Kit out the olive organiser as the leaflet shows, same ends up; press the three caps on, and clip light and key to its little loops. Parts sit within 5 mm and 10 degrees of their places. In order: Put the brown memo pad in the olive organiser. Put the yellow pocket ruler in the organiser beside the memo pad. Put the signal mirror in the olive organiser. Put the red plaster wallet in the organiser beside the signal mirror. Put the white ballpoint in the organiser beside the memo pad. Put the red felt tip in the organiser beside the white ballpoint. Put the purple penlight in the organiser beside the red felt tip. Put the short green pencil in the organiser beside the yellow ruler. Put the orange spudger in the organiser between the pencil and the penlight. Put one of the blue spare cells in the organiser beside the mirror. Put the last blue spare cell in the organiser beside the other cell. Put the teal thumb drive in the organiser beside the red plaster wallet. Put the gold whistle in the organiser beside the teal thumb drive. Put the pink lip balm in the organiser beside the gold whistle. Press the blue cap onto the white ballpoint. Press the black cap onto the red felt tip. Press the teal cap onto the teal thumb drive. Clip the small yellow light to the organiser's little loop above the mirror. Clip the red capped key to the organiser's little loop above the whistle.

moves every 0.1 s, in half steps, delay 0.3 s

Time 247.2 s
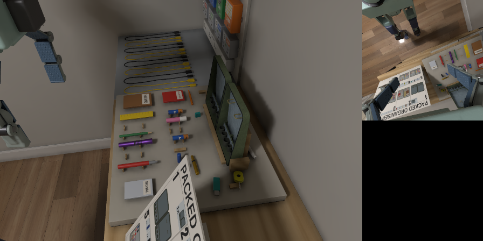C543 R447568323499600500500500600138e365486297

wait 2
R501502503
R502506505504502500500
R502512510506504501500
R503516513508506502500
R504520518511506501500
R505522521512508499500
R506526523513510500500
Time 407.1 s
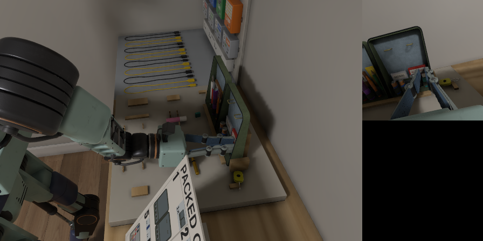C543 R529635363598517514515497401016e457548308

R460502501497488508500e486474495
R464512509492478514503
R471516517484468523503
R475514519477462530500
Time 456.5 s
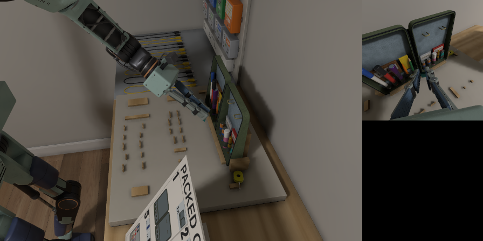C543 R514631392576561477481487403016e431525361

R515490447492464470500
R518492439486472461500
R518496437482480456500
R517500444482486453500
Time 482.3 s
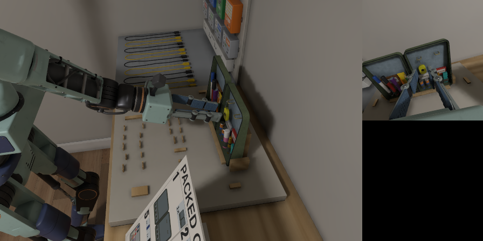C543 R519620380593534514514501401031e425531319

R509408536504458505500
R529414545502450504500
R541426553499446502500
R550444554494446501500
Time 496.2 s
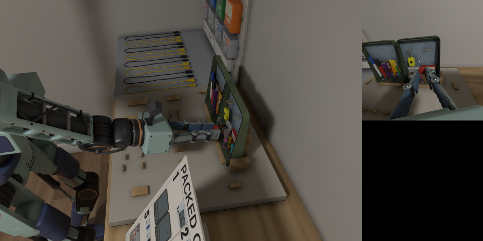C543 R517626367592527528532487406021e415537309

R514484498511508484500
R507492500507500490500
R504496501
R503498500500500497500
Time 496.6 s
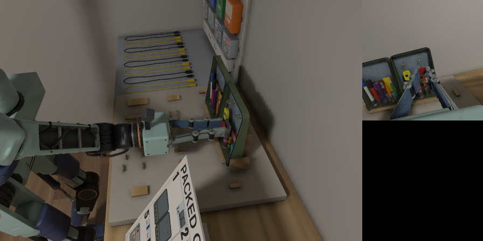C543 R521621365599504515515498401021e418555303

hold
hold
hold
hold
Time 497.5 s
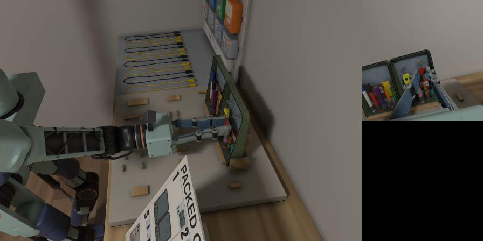C543 R523620366599500515515499401021e419559302

R510510502
R504514501
R500516500
R498510499
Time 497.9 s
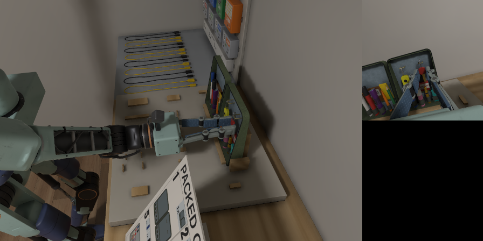C543 R527621366599500515515500401021e421561304

hold
hold
hold
R500508500
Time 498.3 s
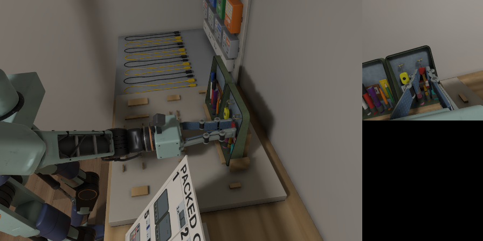C543 R527623366599500515515500401021e422563304

R500512500
R500516500
R499520502500500503500
hold
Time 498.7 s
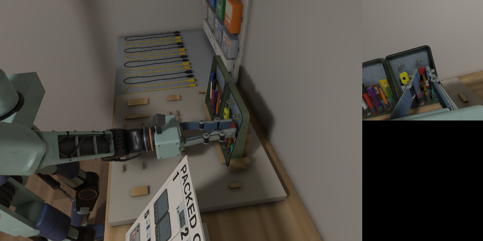C543 R527624366599499515515500401021e422564304

R499518502
R502508501
R502498501e503478507
R502496501
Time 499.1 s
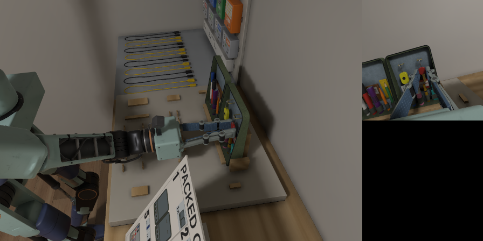C543 R527624366599497514514500401021e422566304

R502494501
hold
hold
hold
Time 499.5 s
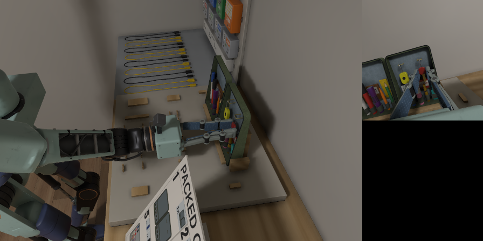C543 R527624366599500514514500401021e423563304

R500500500
R497504500501500498510
R497504500503500500508
hold
R500502500500500500500
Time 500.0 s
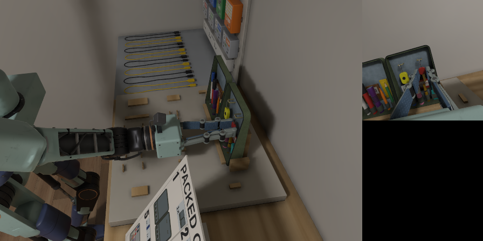C543 R527623366599501515515499401021e423562304

hold
hold
hold
hold
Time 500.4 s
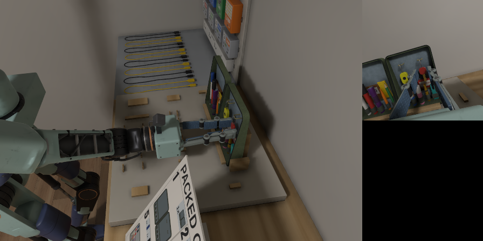C543 R527624366599500514514500401029e423563304

R483500496
R469500495499502502500
R467504501492504511500
R477508508484508526503
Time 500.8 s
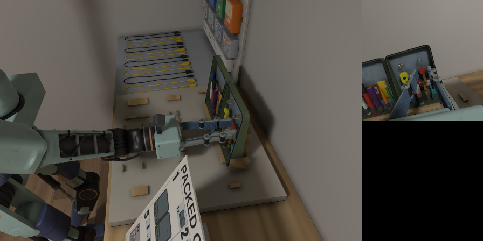C543 R527624366599500514514500401029e423563304

R484510516478514536500
R485510519475518539508
R483506520475518539500
R481502516477518540507
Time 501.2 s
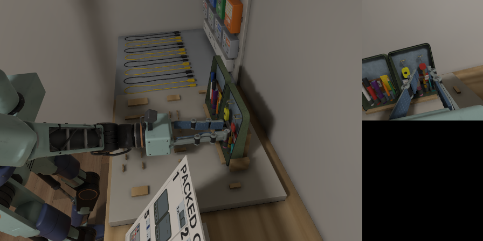C543 R521625367599510511512496401029e421556305

R479496517481520541500
R476490517487520540510
R469482520492516539500
R466470525498512538510
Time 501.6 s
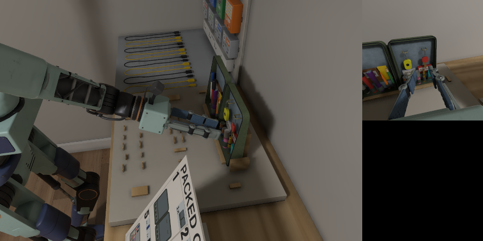C543 R517626370592538494502479402043e429535320

R462452540510502527500
R466438552522490513500
R477440550529484508500
R491450548531482507500
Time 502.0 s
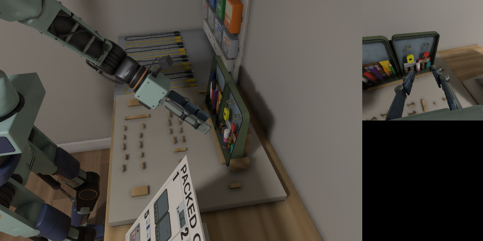C543 R510621376575564482499473404060e422510339

R498466538525486506500
R498480523517492504500
R499490512509496501500
R499496504
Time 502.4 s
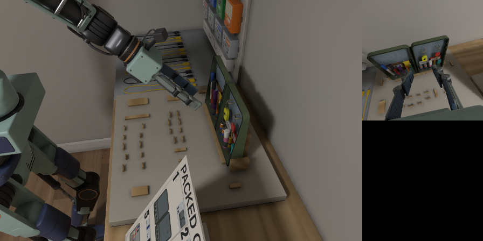C543 R506609387571570503511494401060e407501341

R500500500503498500500
hold
R501500498500500500500
hold
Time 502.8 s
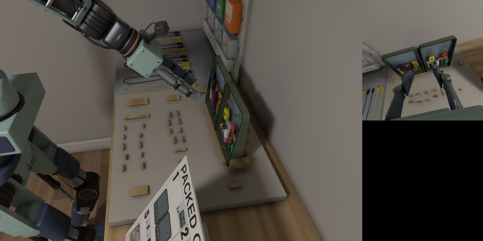C543 R505607390570570509514499401060e405500341

hold
hold
hold
hold
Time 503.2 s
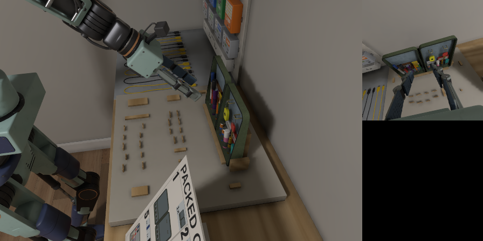C543 R506607390570570510514500401060e405500340

hold
hold
hold
hold
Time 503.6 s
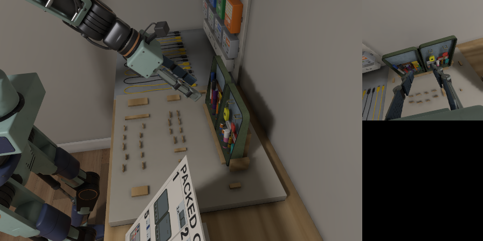C543 R506607390570570510514500401060e405500340

hold
hold
hold
hold
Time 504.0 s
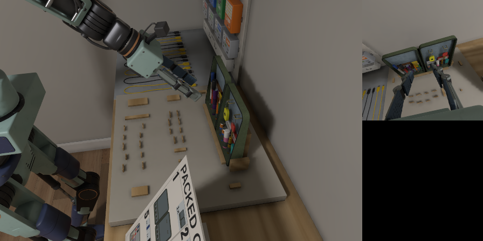C543 R506607390570570510514500401060e405500340

done
